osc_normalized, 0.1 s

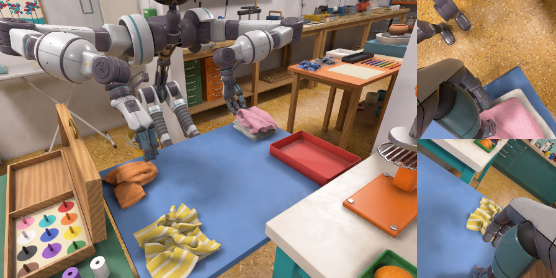R 740 -431 157, -1 0 -100, 100 0 -1, 50, tips 21 23 153, 29 93 155, 6 94 154. L 556 109 75, 80 0 -60, 60 0 80, 21, tips 21 -37 153, 30 -78 155, 6 -79 154. Base. Camera 1411 -623 585, -73 46 -51, 55 83 -5

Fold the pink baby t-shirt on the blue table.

[0.000, 0.000, 0.000, 0.000, 0.000, 0.000, 0.16, 0.000, 0.000, 0.000, 0.000, 0.000, 0.000, 0.000, 0.000, 0.000, 0.000, 0.000, 0.000, 0.000, 0.000, 0.000, 0.56, 0.000, 0.000, 0.000, 0.000, 0.000, 0.000, 0.000, 0.000, 0.000, 0.000, 0.000, 0.000]
